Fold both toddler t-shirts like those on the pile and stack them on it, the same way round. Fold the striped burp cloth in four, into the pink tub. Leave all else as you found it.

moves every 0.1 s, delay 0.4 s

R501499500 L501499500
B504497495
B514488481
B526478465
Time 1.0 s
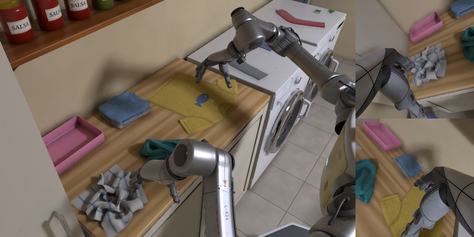C542 R533670488500600500408500539103t509490633i525612635m507613635r489613631e609652538 L484682374500600500592500461104t509510633i525388635m507387635r489387631e531676290

L500500508 B533471455
B534470454
B529474461
B518484475
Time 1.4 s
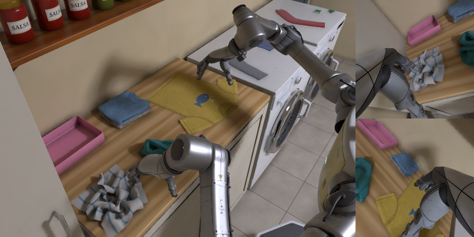C542 R534669495500600501409500542103t509490633i525612635m507613635r489613631e611652542 L482682383500600501591500458104t509510633i525388635m506387635r489387631e527676296

hold
hold
R500498494
hold
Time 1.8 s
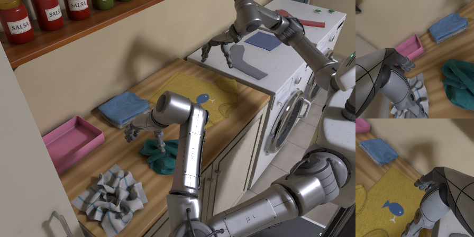C542 R540671529500600499415501553103t509490633i525612635m507613635r489613631e624653562 L474682424500600499585499447104t509510633i525388635m507387635r489387631e508676329

hold
hold
hold
hold
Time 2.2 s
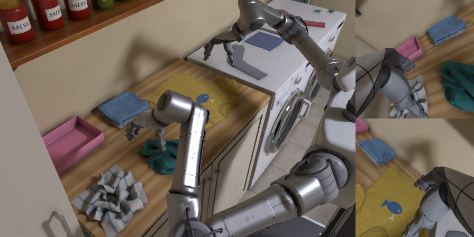C542 R542669527500600500416500554103t509490633i525612635m507613635r489613631e625652564 L475682423500600500584500446104t509510633i525388635m507387635r489387631e506675333

hold
hold
R487504502t500501500i500499500r500498500 L509501515t500499500i500501500r500502500
R473508504t500507502i500496501m500498500r500496500 L517502530500499500500t500493502i500504501m500502500r500504500
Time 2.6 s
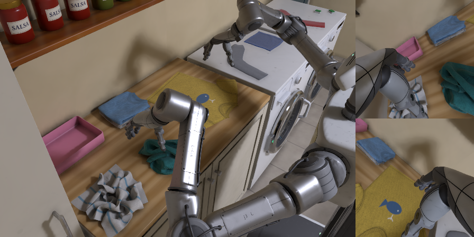C542 R541670528500600500416500554103t509490633i525612635m507613635r489613631e625652565 L475682424500600500584500446104t509510633i525388635m507387635r489387631e506676333

R468510505t500502500i500499500m500499500r500499500 L519503536t500498500i500501500m500501500r500501500e488493529
R469510505501499501500t500503500i500497500m500496500r500497500 L519504535t500497500i500503500m500505500r500503500e490491527
R471509503t500504501i500497501m500498500 L520503533500499500500t500496501i500503501m500502500r500503500e490493530
R471510502t500514502i500491501m500495500r500495500 L520504532t500486502i500509501m500504500r500505500e491491529
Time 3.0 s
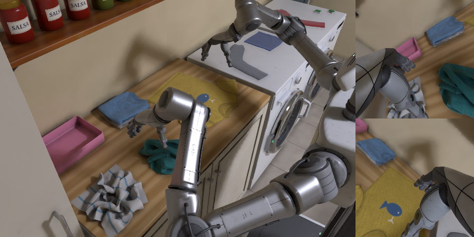C542 R537671528500600500416500554103t509491633i525611635m507613635r489612631e624653564 L477682428500600500584500446104t509509633i525389635m506387635r489388631e505676335

R471510503t500502500i500498500m500498500r500498500 L518505531t500498500i500502500r500502500e493494528
R471509504500500502500i500499499m500495500r500496500 L517505530501499500500i500501499m500505500r500503500e494497529
R473511504t499495498i500502499m500499500 L517506528t499505498m500501500e495494526
R474511503501499502500t499506500i500496500m500497500r500496500 L516505527t499494500i500504500m500503500r500504500e497491525
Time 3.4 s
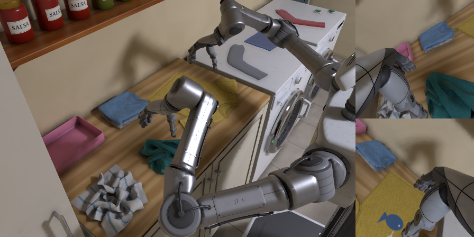C542 R524675530500600500415500553095t510496635i525607636m506609635r489608631e615655561 L485684443500600499585499448095t510504635i525393636m506391635r489392631e500673348

R475511503t500499500i500499500r500499500 L516507526t500501500i500501500r500501500
R475511503t500501500i500497500m500495500r500497500 L515507525500499500500t500499500i500503500m500505500r500504500
R476511503i500499500m500499500r500497500 L514507524i500501500m500501500e498497525
R478511503t500511500i500495500m500498500r500496500 L513507522t500489500i500506500m500502500r500505500e499492520
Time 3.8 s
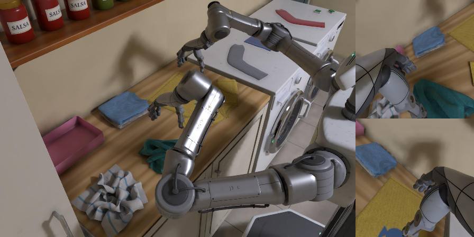C542 R511680532500600500415499553090t510498634i525604636m506605635r489604631e607657557 L491687456500600500586500449090t510502634i525396635m506395635r489395631e498670360

R479511503501499502500t500498500i500499500m500499500r500499500 L513506519501499501500t500502500i500501500r500501500e500496520
R480511502t500499499i500497500m500495500r500496500 L512507518t500501499i500503500m500505500r500503500e500503520
R481512503t500501499i500497500m500495500 L511509516500499500500t500499499i500503500m500505500r500503500e500505519
R481512503t500502500i500496500m500495500r500496500 L510508515t500498500i500504500m500505500r500504500
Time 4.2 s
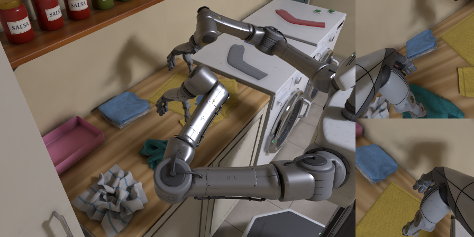C542 R500685533499600501415499552084t510501634i525601636m506602635r489600631e600660553 L497691467500600499587499450084t510499634i525399636m506398635r489400631e496668371

R483512502t501504500i500496500m500496500 L509507513501499500500t501496500i500503500m500504500r500503500
R484512502t500505500i500499500m500499500r500497500 L508509510t500495500m500501500r500503500
R485512502t501518500i500493500m500496500r500498500 L508509509500499500500t501482500i500508500m500504500e500499509
R486512503t500501500i500498500m500497500r500498500 L507509508t500499500i500502500m500503500r500502500e501490507
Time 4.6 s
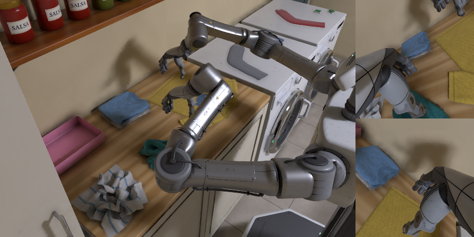C542 R491691535498600501414498552077t511504634i525597636m506597635r489596631e594662549 L501694475500600499587500451076t511496634i525404636m506403635r489403631e496667380

R487512502t500499500i500499500 L507509508500499500500t500501500i500501500
R487513502t499496500i500501500m500498500r500498500 L507510507500498500500t499504500i500499500m500501500r500502500
R487514502i500499500m500499500 L507512507
R487514503500501501500m500499500 L506512507500499500500i500501500m500502500
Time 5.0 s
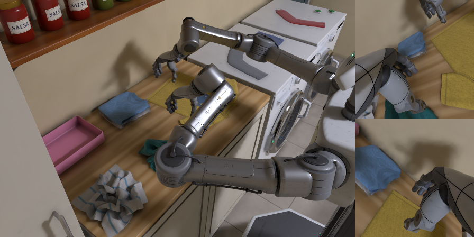C542 R483696536498600501414498551061t513515634i525591636m506593635r489593631e589664545 L504698480500600500588500452061t513485634i525410636m506407635r489407631e497668385

R488513502t500502500r500499500 L506512506501499500500t500498500m500501500r500501500
R489513502501501501500t500508500i500496500m500497500r500498500 L506512506501498500500t500492500i500504500m500502500r500502500
R490514501t500501500i500498500m500498500 L505512505t500499500i500502500
R490514502t500505500i500497500m500497500r500498500 L505513505500499500500t500496500i500503500m500503500r500502500
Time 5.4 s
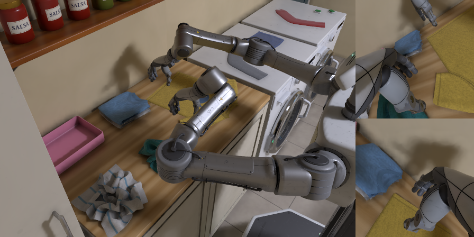C542 R477703537498600501414498552064t512511634i525591636m506591635r489592631e585667541 L507703483500600499589500454064t512489634i525409636m506409635r489409631e497668389

R491515502t500498500i500500499m500499500 L504514504500499500500t500502500i500500499m500501500
R491515502500501501500t500500499i500499500m500498500r500498500 L504515504500498500500t500500499i500501500m500501500r500502500
R492515502 L504515503m500501500
R494515502t500501500i500499500 L503514502500499500500t500499500i500501500m500502500
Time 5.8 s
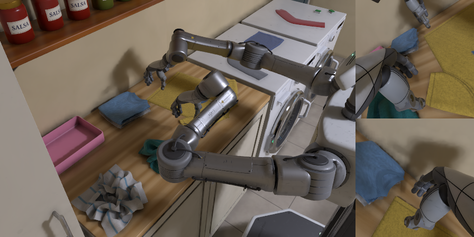C542 R471709538497600502415497553057t513515634i525588636m506589635r489590631e581669537 L509709486500600500590500456058t513485634i525412636m506411635r489410631e498672392

R495515501t500504500i500498500m500499500r500499500 L503515501500498500500t500496500i500502500r500501500e501507503
R496514502500501500500t500501500i500499500 L502514501t500499500i500501500
R498508500 L501508501
R500502499t500498500 L501502500
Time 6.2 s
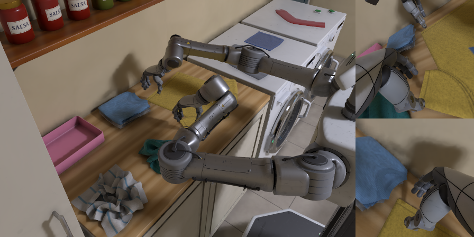C542 R467716539497600501415497553056t513515634i525587636m506587635r489588631e578671532 L510716488500600500591500458056t513485634i525413636m506412635r489412631e498677395

hold
R502498500
hold
hold
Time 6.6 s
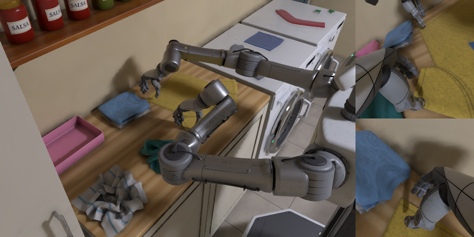C542 R465721540497600501416497554053t513516634i525586635m506586635r489587631e576674529 L510721488500600500591500460054t513484634i525414635m506414635r489413631e499679396

R502498499
R503497499 L502498499
hold
hold
hold
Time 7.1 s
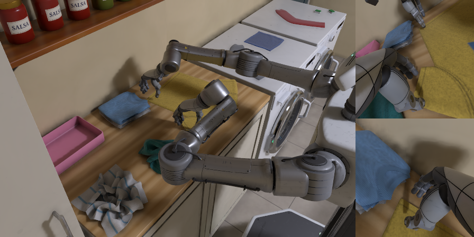C542 R465721540497600501416497554054t513516634i525586635m506586635r489587631e576674529 L510721488500600500591500460054t513484634i525414635m506414635r489413631e499679396

R500502498 L501503500
R498506498500500499500 L502506500
R497507498 L503507500
R498506497499500499500 L503506500
R499505498499500499500 L502506500
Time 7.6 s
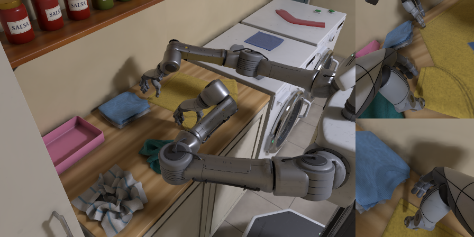C542 R465721540497600501416497554054t513516634i525586635m506586635r489587631e576674530 L511721488500600500591500460054t513484634i525414635m506414635r489413631e499679396

R500504499499500499500 L502505500
R501504499 L501505499
R502503499 L501504499
R502503499 L501503500
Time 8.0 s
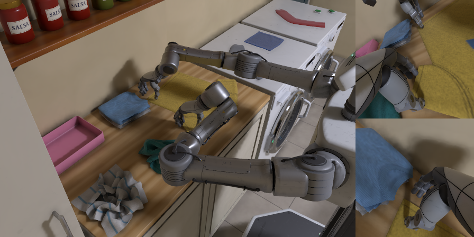C542 R464724539499600501416499554054t513515634i525586635m506586635r489587631e574674526 L511724488500600500591500460054t513484634i525414635m506414635r489413631e499681396

R502502499 L501502500
R502501500
R502501500 L501502500
hold
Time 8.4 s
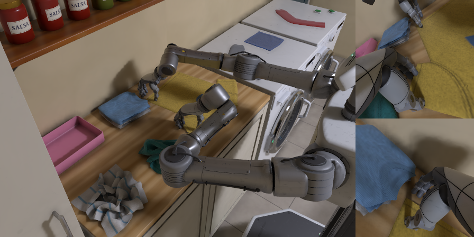C542 R463726539500600500416500554054t513515634i525586635m506586635r489587631e573675524 L511726488500600500591500460054t513484634i525414635m506414635r489413631e499683396

Li501499500
Rt500501500i500498500m500498500r500498500 Lt500499500i501501500m500502500r500502500
Rt500503500m500499500r500495500 Lt500496500i500502500r500505500
Rt501509499i500495499m500497499r500494500 Lt501488499i500506500m500503499r500506500
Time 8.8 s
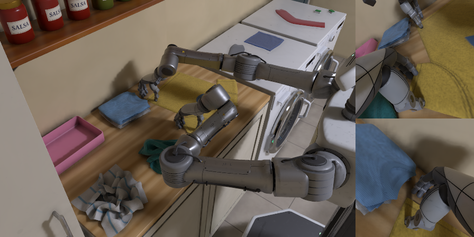C542 R463726539500600500416500554054t513516634i525586635m506586635r489587631e572675524 L511726488500600500592501460054t513484634i524414635m506414635r489413631e499683396

Rt501515498i500492499m500496499r500495500 Lt501482497i499511499m500505499r500505500
Rt501516498i500492499m500495499r500496500 Lt501482497i499512499m500506499r500504500
Rt501515497i500492499m500495499r500496500 Lt500489498i500510499m500506500r500505500
Rt499494502i500502501m500500501r499500500 Lt499497500m500504500r500505500
Rt499493502i500503501r499500500 Lt498503501i500501500r500502500
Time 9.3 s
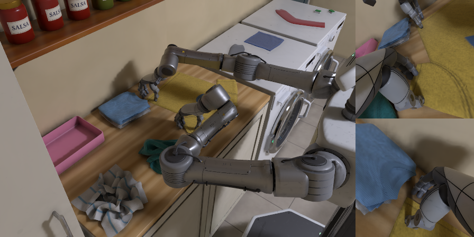C542 R463726539500600500416500554047t514520633i525582635m506584635r489582631e572675524 L511726488500600500592501460044t514477633i525416635m506416635r489418631e499683396

Rt499498502i500500501m500500501r500497500 Lt498510502i500497501m500499500r500498500
Rt500502500r500495500 Lt498513502i500494501m500497501r500496500
Rr500495500 Lt498511502i501494501r500496500
Rt500501500i500498500m500498500r500496500 Lt499506501i501493501
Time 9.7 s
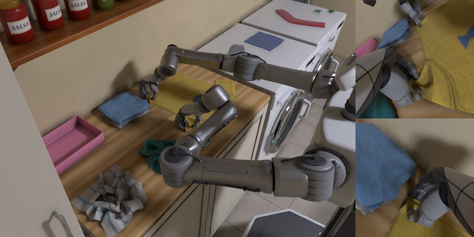C542 R463726539500600500416500554032t515530633i525577635m506580635r489579631e573675524 L511726488500600500592500460023t516464632i525427634m506423634r489424631e499683396

Ri500499500 Lt500501500i501496501m500501500r500501500
Rt499499500i500501500r500501500 Lt500499500
Rt499498500i500501500m500498500r500503500 Lt500498500i500499501m500502500
Rt499497501i500501500r500504500 Lt500499500m501500500r500504500
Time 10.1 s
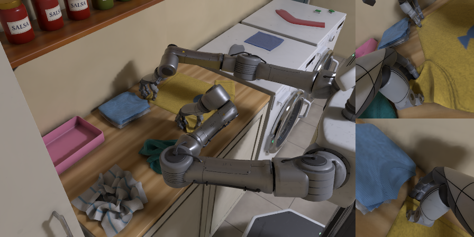C542 R463726539500600500416500554032t515529633i525575635m506580635r488574631e573675524 L512726488500600500591500460038t514477634i525424635m506421635r489420631e499683396

Rt499497501m500498500 Lt501490498i499504499m500503499r500506500
Rt499496501 Lt502481496i499509498m500506499
Rt500499500i500498500m500499500r500498500 Lt502475493i499514497m500508498
R502501499t500501500i500499500r500496500 Lt502476492i499515497m500508498r500503500
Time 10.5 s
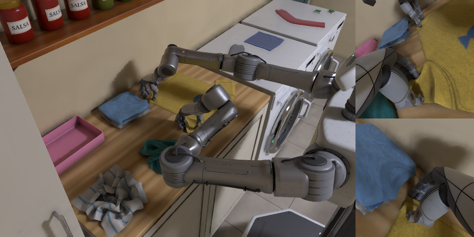C542 R463726539500600500416500554031t515529633i525575635m506577635r488575631e573675524 L511726488500600500591500460037t514476634i525423635m506422635r489421631e499683396

Rt500507498i500496499m500498499r500494500 Lt500488496i499509498m500506499r500504500
Rt501513497i500493498m500496499 Lt498500501i500503500m500503500r500505500
Rt501516496i499492498m500496499 Lt498503502r500504500
Rt502522493i499489497m500494498 Lt498506503i500501501m500499501r500501500
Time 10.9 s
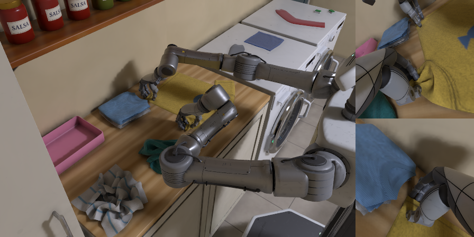C542 R463726539500600500416500554031t515528634i525574635m506576635r488575631e572675524 L511727488500600500591500460007t518455629i524433633m506429634r489427631e499683396

Rt502522492i499488497m500493498r500498500 Lt498510503i500498501r500499500
Rt501516493m500493498r500497500 Lt498512504i501496502m500498502r500497500
Rt500513495i499491497m500495499r500496500 L501501499t498508502i501497501m500499501r499500500
Rt500510496m500496500r500496500 Lt499502501r500503500
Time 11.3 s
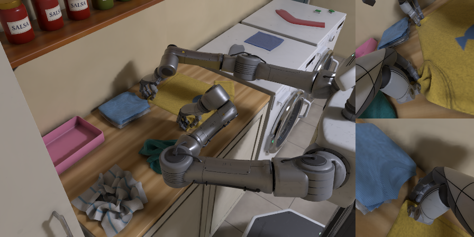C542 R463727539500600500416500554012t517540631i524567633m506572634r488570631e573675524 L511726488500600500591500460005t518455630i524435634m506433633r489433631e499683396

Rt499508498i499491498r500497500 Lt500493498i500501500m500502499r500505500
Rt499504499i499493498r500497500 Lt501488497i499504499m500503499r500504500
Rt499502500i499493499m500499501r500497500 Lt501486496i499505499m500504499
Rt499501500r500497500 Lt501482493i499510497m500505498
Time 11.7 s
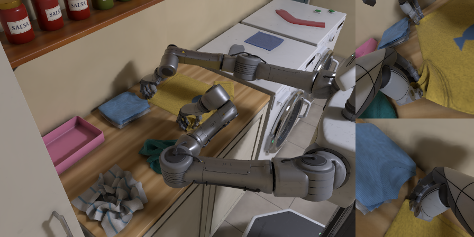C542 R463727539500600500416500554000t519550628i524564633m506565632r488567631e573675524 L511726488500600500591500460017t516466634i525434634m506431635r489431631e499683396

Rt499504499i499492498m500498500 Lt501480491i499513495m500507497r500501500
Rt501517492i498485494m500494498r500498500 Lt502475487i498517493m500508497r500502500
Rt502524488i498482492m500492497 Lt502475487i498518493m499508497
Rt502524487i498481492 Lt502474486m499508497
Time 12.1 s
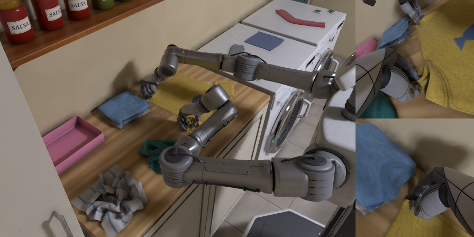C542 R463726539500600500416500554000t519550630i524563634m506563633r489563631e573675524 L511726488500600500591500460003t518454631i524436634m506434634r489436631e499683396

Rt502524487i498480491m500493497r500499500 Lt503474486i497519493m499509497r500501500
Rt502524487r500498500 Lt503473486r500502500
Rt502524487m500493497 Lt503473486i496520492m500510496
Rt502524487i494481492m500492497r500498500 Lt503472485r500502500
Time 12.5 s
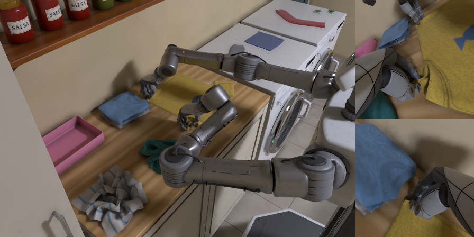C542 R463726539500600500416500554000t519551630i524563635m506560633r489561631e573675524 L511726488500600500592500460001t518453631i525436634m506436634r489438631e499683396

Rt502524487 Lt503472485i498521491m500510496
Rt502524487i494480492 Lt503472485
Rt502525486i494480491m499491496r500498500 Lt503472485
Rt503525485i493480491 Lt503472485r500501500
Rt503525486m499490496r500498500 Lt503472484m499511495
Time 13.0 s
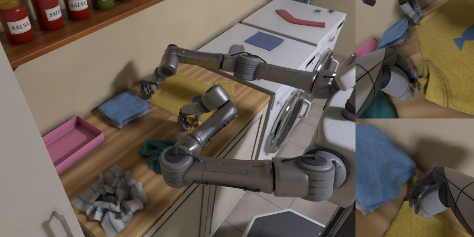C542 R463726539500600500416500554000t519552630i528561634m507560633r489558631e573675524 L512726488500600500591500460000t518452631i523435635m506437634r489440631e499683396

Rt502525486i495478490 Lt503472484
Rt503525486 Lt503472484r500501500
R502498500t503525486 L502499500t503472484
R503495500t502524486i500474489 L502496500t503472484i494521491
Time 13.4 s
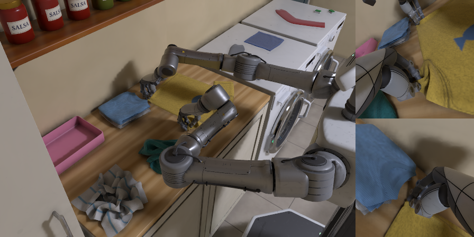C542 R463726539500600500416500554000t519553630i526561635m506560634r489557632e573675524 L511726488500600500592500460000t518452631i528437635m506436635r489440631e499683396

R504492500t502523486m500493496 L501492501t503472484
R505489500t502522487i501474488r500499500 L501489501t503472484
R506487500501501500500t502522487i499474488 L501487501500501501500t503472485
R506487500501502501500t502522487m500497499 L502486501501502502500t503472485
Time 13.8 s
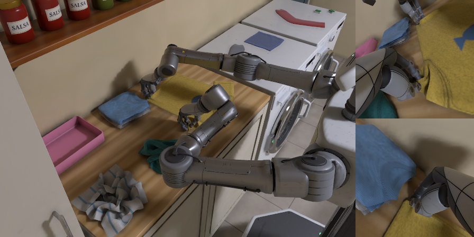C542 R463726539500600500416500554000t520555629i519564636m506557634r489556632e573675524 L511726488500600500592500460000t518452631i528437635m505436635r489441632e499683396

R508486501501502502500t502521487 L501484502501503502500t503472485
R510484503501502502500t502521487 L501483502501503501500t503472485m500511496
R511483504501502501500t502522487r500499500 L502480503500503501500t503472484
R512482504501502501500t502521487e506497509 L502479504500503502500t503472484i495522490m500511495r500501500e500486503
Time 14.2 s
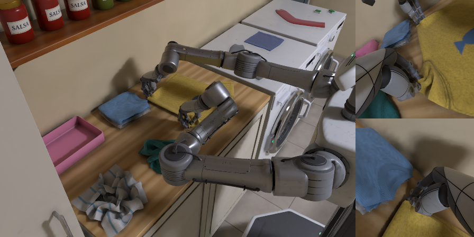C542 R464722539500600500416500555000t520557629i527562636m506551630r489555632e574673526 L511722489500600500591500459000t518452631i526436635m505437635r489442631e499681397

R513481505501503501500t502521487e508499511 L502477504501503502500t503471484e500485504
R514481505500502501500t502521487e508497510 L501477504501503502500t503472484i498523490e500487502
R510488503500501500500t502521487 L501485503t503472485e500491503
R504495501t502521487 Lt503472485m501509496e500497502
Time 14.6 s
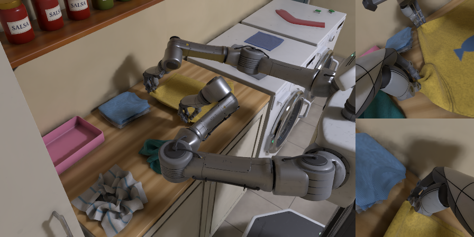C542 R468716541497600502418497557000t520558629i526563636m506550630r489554632e578671532 L511715490498600501589503455000t518452631i526436635m505437635r489442631e499677397

Rt502521487 Lt503472485i494521491
Rt502521487 Lt503473485m500511495r500501500
Rt502521487 Lt503473485i493521491
Rt502521487 Lt503473484i494523490
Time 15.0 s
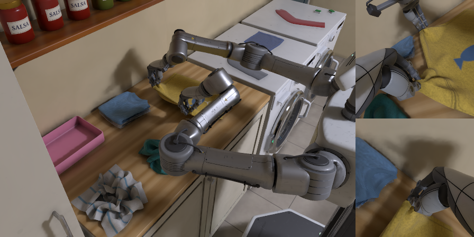C542 R472709543496600503420495559000t520558629i526563636m506550630r489554632e582670537 L512707492495600502587505452000t519450631i528437635m505438634r489443631e499671398

Rt502521487 Lt503472484m500511495
Rt502521487 L502499499t503472485i490519492m500512495r500501500
Rt502521487 Lt503472484
Rt502521487 L501499499t503472484
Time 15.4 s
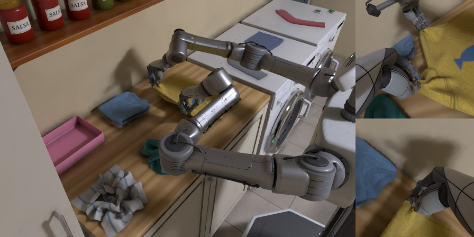C542 R472709543496600503420495559000t520558629i526563636m506550630r489554632e581670537 L511707492495600502588505452000t519449631i528438635m506438635r489443631e499671398

Rt502521487 Lt503472484i492522490m500513494r500501500
Rt502521487 Lt503472484
Rt502521487 Lt503472484
Rt502521487 Lt503472484
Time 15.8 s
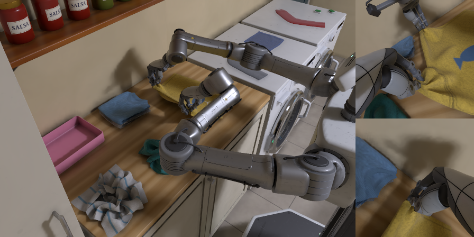C542 R472709543496600503420495559000t520558629i526563636m506550630r489554632e581670537 L512707492495600502588505452000t519448631i529438636m506438635r489444631e499671398

Rt502521487 Lt503472484
R502498500t502521487 Lt503472484
R508494505501502501500t502521487 L502494500501502501500t503472484
R514489511502503502500t502521487 L502488501502505502500t503472484
R518487514502504503500t502521487 L502485501502507502500t503472484
R519487514502504502500t502521487 L502485501502507502500t503472484
R519487513502504502500t502521487 L501486501502506502500t503472484
